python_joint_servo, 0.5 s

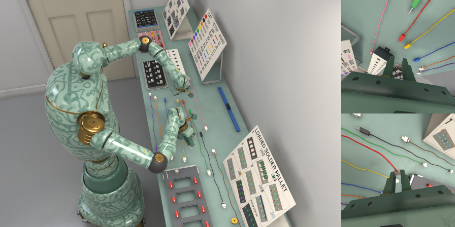R joints 72 33 -80 104 87 -115 71, 512 -168 96, 31 -18 -93, 52 -79 33, 15. L joints 101 20 -123 81 115 -104 27, 534 234 97, 4 52 -85, -92 -31 -23, 22. Torso joints 345. Base. Camera 287 -1191 1448, 9 68 -73, 98 -18 -5
right.servo_j([1.262, 0.582, -1.398, 1.812, 1.514, -2.010, 1.234])
right.gripper.move(0.015)
left.servo_j([1.768, 0.342, -2.141, 1.411, 2.003, -1.819, 0.477])
left.gripper.move(0.022)
torso.move(0.345)
base.move(0.000, 0.000, 0.000)

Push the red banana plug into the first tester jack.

right.servo_j([1.171, 0.682, -1.342, 2.059, 1.236, -1.896, 1.610])
right.gripper.move(0.000)
left.servo_j([1.538, 0.001, -2.185, 0.884, 2.040, -2.025, 0.119])
